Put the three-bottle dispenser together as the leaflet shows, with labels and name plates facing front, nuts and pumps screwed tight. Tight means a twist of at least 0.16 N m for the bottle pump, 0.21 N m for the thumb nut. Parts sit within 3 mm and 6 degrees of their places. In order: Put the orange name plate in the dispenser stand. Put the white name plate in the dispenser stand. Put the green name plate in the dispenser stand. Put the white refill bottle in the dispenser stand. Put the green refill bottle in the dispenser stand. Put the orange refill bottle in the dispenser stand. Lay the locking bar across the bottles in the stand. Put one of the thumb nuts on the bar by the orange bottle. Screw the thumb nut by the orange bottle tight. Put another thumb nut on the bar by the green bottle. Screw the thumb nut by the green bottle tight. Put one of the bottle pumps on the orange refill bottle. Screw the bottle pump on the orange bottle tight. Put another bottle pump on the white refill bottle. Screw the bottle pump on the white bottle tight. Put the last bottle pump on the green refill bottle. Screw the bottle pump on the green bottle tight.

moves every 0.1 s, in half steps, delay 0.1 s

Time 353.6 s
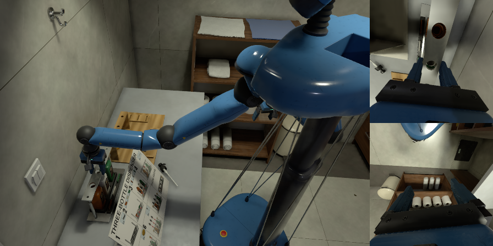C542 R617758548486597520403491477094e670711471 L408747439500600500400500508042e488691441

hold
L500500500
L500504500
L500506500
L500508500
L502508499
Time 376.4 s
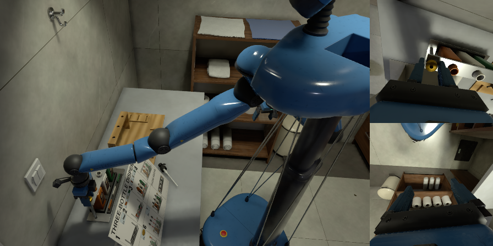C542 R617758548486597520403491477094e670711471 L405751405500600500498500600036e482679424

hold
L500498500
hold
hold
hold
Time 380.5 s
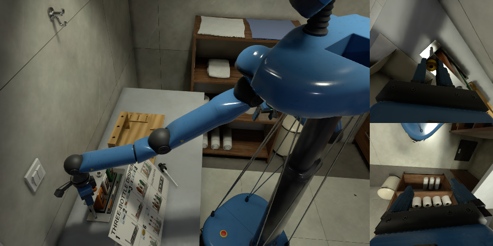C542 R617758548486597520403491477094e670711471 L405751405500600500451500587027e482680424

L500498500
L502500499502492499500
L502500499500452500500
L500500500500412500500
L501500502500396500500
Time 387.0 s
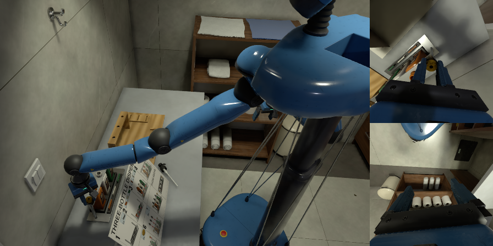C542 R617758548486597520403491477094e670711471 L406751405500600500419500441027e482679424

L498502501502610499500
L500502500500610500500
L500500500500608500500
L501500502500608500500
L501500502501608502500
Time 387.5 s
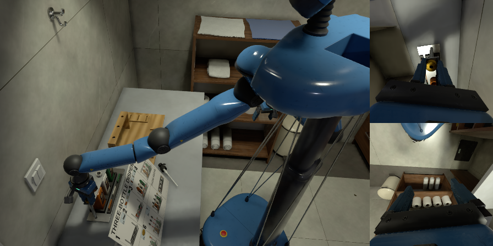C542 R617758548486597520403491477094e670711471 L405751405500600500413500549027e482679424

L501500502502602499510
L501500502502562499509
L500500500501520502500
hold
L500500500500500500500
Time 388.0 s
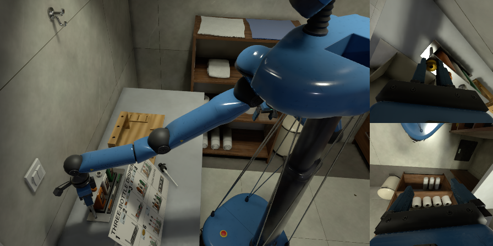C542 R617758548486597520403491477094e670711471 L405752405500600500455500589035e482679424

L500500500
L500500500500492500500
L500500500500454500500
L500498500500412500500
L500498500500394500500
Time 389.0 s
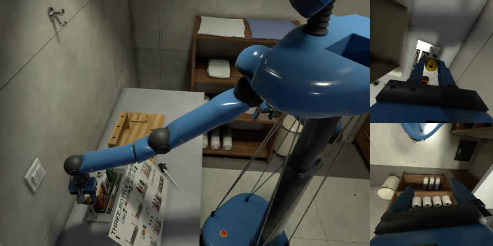C542 R617758548486597520403491477094e670711471 L405752405500600500402500482036e482679424

L500500500499392498500
L500498500499392498500
L500498500500390500500
L501500502500390500500
L500500500500392500500
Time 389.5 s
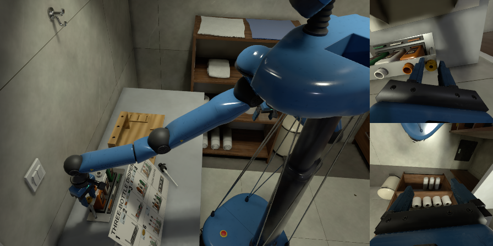C542 R617758548486597520403491477094e670711471 L405752405500600500456500410036e482679424

L500498500500392500500
L500498500500392500500
L500500500500392500500
L500500500500392500500
L500500500500392500500
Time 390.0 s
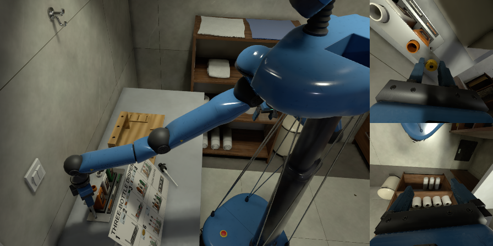C542 R617758548486597520403491477094e670711471 L405752405500600500564500423036e482679424

L500498500500392500500
L500498500500392500500
L502500499500392500500
L502500499500392500500
L500500500500392500500
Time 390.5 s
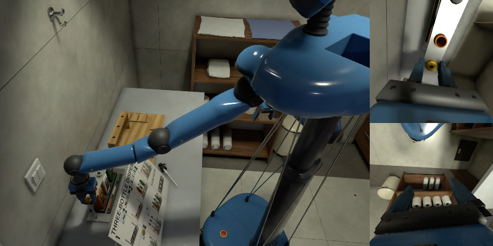C542 R617758548486597520403491477094e670711471 L405752405500600500600500505036e482679424

L500500500500392500500
L500500500500392500500
L500500500500390500500
L500498500500392500500
L500498500500400500500
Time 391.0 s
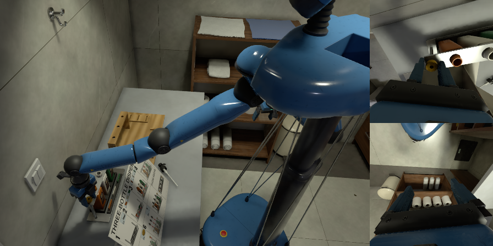C542 R617758548486597520403491477094e670711471 L405752405500600500536500593036e482679424

L501500502500438500500
L501500502500478500500
hold
L500500500500502500478
hold
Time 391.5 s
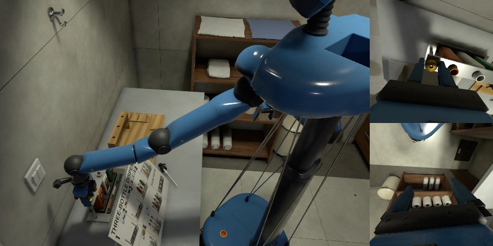C542 R617758548486597520403491477094e670711471 L405752405500600500498500600036e482680424

hold
hold
L500498500
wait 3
L500498500500546500500
L500498500500592500500
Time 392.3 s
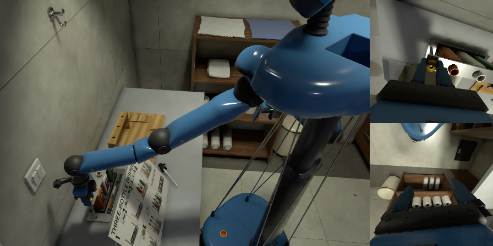C542 R617758548486597520403491477094e670711471 L405752405500600500499500600027e482679424

L500498500500606500500
L500498500500608500500
L500498500500608500500
L500498500500608500500
L500498500500608500500
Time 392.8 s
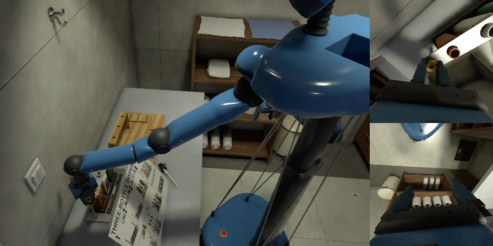C542 R617758548486597520403491477094e670711471 L405752405500600500582500558027e482679424

L500498500500608500500
L500498500500608500500
L499498498500610500500
L499498498500610500500
L499498498501608502500
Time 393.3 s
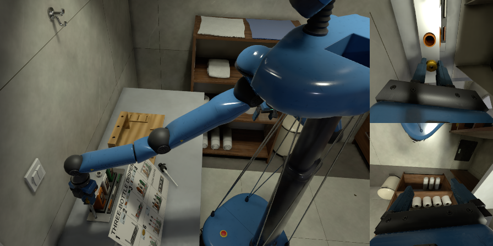C542 R617758548486597520403491477094e670711471 L405752405500600500595500468027e482679424

L499498498501608502500
L500498500500608500500
L500498500500608500500
L498498501500610500500
L498498501500610500500
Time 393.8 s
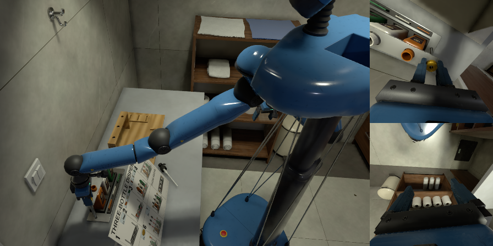C542 R617758548486597520403491477094e670711471 L406752405500600500511500401027e482680424

L498498501500608500500
L500498500500608500500
L500498500500608500500
L500498500502608499500
L498498501502608499500
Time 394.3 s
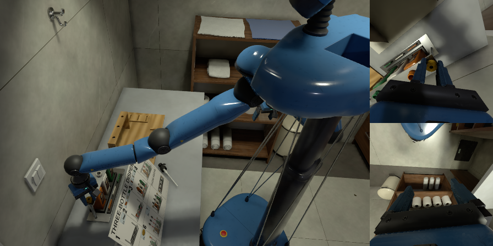C542 R617758548486597520403491477094e670711471 L405752405500600500419500441027e482680424

L500498500501608502500
L500500500501608502500
L500500500500610500500
L500500500500610500500
L500500500500608500500
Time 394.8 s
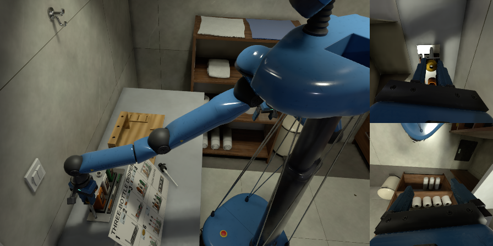C542 R617758548486597520403491477094e670711471 L405752405500600500408500540027e482679424

L500500500500600500510
L500500500500562500509
L500500500500522500500
hold
L500498500500492500500
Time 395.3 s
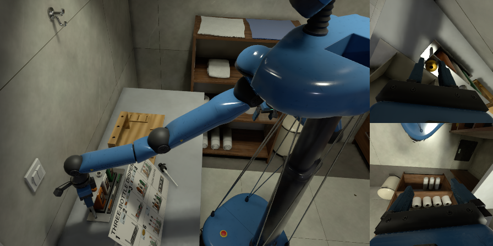C542 R617758548486597520403491477094e670711471 L405752405500600500455500590037e481679424

L501498502500452500500
L501500502500412500500
L500500500500394500500
L500498500500392500500
L502500499500392500500
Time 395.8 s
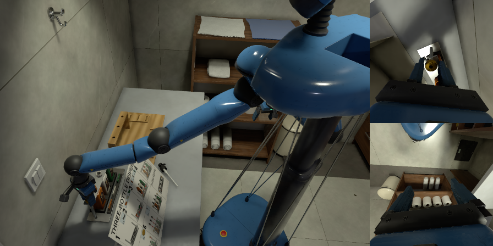C542 R617758548486597520403491477094e670711471 L405752405500600500415500552036e481679424

L502500499500392500500
L500498500500392500500
L500500500500392500500
L500500500500390500500
L500500500500392500500
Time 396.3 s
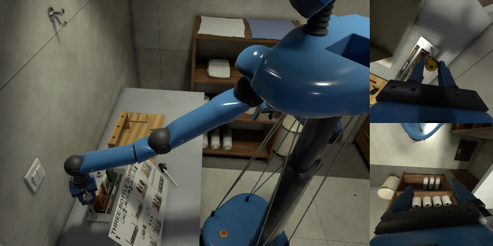C542 R617758548486597520403491477094e670711471 L405752405500600500412500453036e482679424

L500498500500392500500
L500498500499392498500
L500500500502392499500
L500500500500392500500
L503500501500392500500
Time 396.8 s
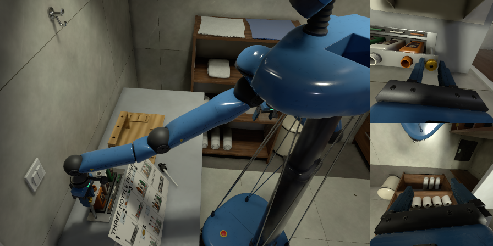C542 R617758548486597520403491477094e670711471 L405752405500600500486500401036e481678424

L500498500500392500500
L502500499500392500500
L500498500500390500500
L500500500500392500500
L500498500500392500500
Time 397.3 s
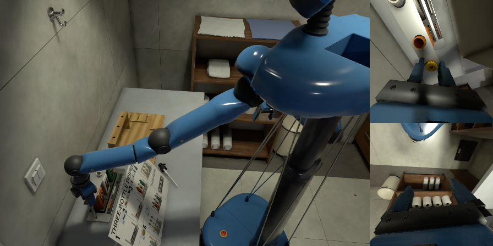C542 R617758548486597520403491477094e670711471 L405752405500600500584500446036e482679424

L500500500500392500500
L500500500500392500500
L500498500500392500500
L500498500500390500500
L500500500500392500500
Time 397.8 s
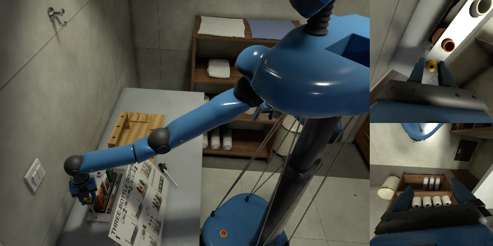C542 R617758548486597520403491477094e670711471 L405752405500600500589500545036e482679424

L500500500500392500500
L500500500500392500500
L500500500500400500500
L500498500500438500500
L500498500500478500500
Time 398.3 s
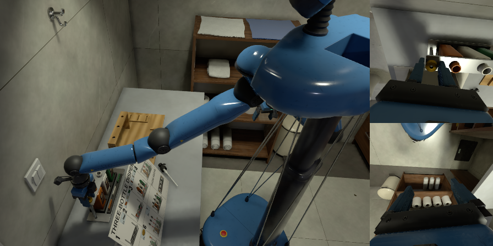C542 R617758548486597520403491477094e670711471 L405752405500600500508500600036e482679424

hold
L500500500500500500464
hold
hold
hold
hold
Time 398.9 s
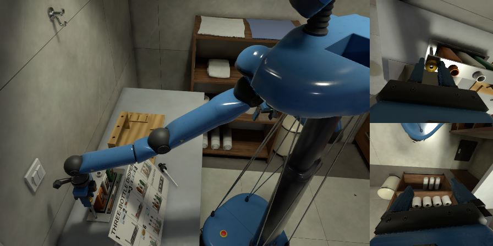C542 R617758548486597520403491477094e670711471 L405752405500600500498500600035e482679424

hold
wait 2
L500498500500546500500
L500498500500592500500
L500498500500606500500
L500498500500608500500
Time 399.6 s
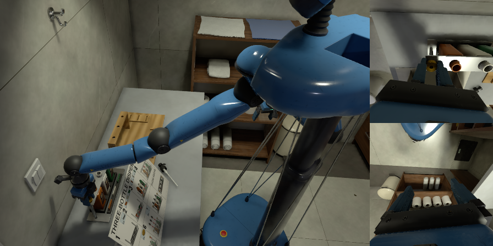C542 R617758548486597520403491477094e670711471 L405752405500600501523499597027e481679424

L500498500500608500500
L500498500500606500500
L500498500501606502500
L499498498501608502500
L499498498500606500500
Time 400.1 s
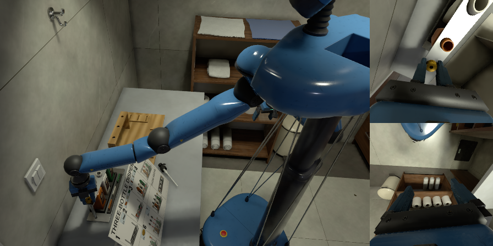C542 R617758548486597520403491477094e670711471 L405752405500600500595499531027e482679424

L499498498500606500500
L499498498500608500500
L499498498501608502500
L499498498501606502500
L499498498500606500500
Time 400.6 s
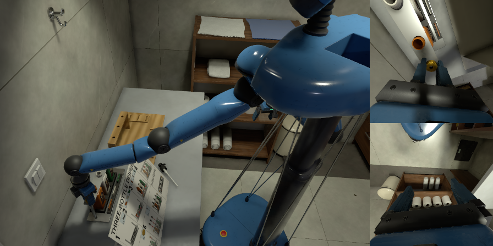C542 R617758548486597520403491477094e670711471 L406752405500600500569500427027e482679424

L497498499500608500500
L497498499501608502500
L497498499501608502500
L498498501501608502500
L500498500500608500500
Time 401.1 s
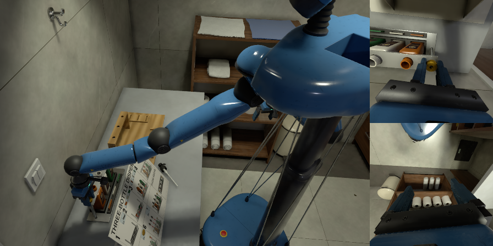C542 R617758548486597520403491477094e670711471 L405752405500600500484500401027e482679424

L502498499500606500500
L502498499500608500500
L501500497500602500500
L500500500500562500500
L500500500500522500500
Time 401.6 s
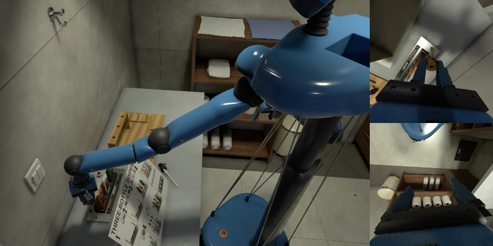C542 R617758548486597520403491477094e670711471 L405752405500600500405500470028e482679424

hold
hold
hold
L500500500500536500500
L500500500500568500500
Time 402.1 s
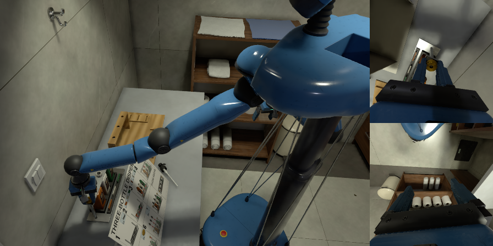C542 R617758548486597520403491477094e670711471 L405752405500600500402500479027e482679424

L500502500500578500500
L500502500500578500500
L500502500502580499500
L500502500502576499500
L500502500500546500500
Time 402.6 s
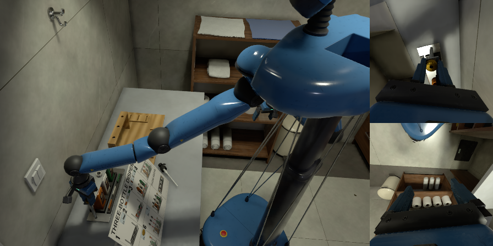C542 R617758548486597520403491477094e670711471 L405752405500600500416500554027e481678424

hold
L501502502500504500500
hold
hold
L500502500500544500500
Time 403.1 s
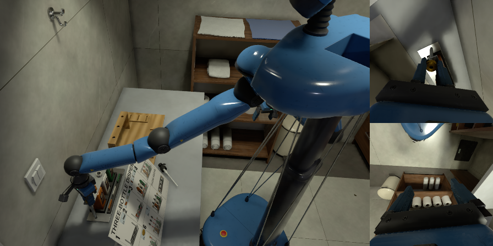C542 R617758548486597520403491477094e670711471 L405752405500600500423500564027e481679424

L500502500500580500500
L500500500500558500500
L500500500500520500500
hold
hold
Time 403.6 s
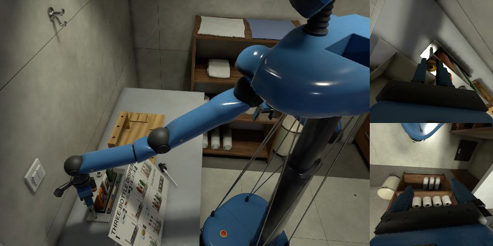C542 R617758548486597520403491477094e670711471 L405752405500600500453500588027e481679424

hold
L500500500500500500513
hold
hold
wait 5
L500498500500452500496
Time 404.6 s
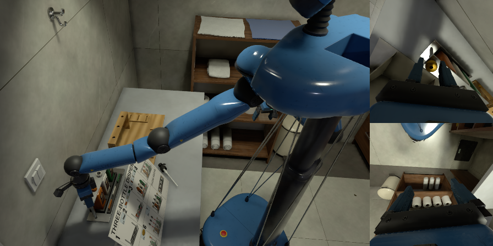C542 R617758548486597520403491477094e670711471 L405753405500600500454500589040e481678424

L500498500500404500500
L500500500500388500500
L500500500500386500500
L500500500500386500500
L503500501500386500500
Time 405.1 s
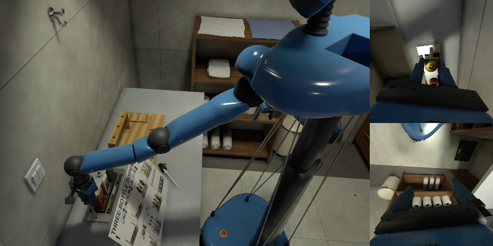C542 R617758548486597520403491477094e670711471 L405752405500600500404500529036e481678424

L503500501500386500500
L500498500500394500464
L498498501500436500500
L500498500500478500500
hold
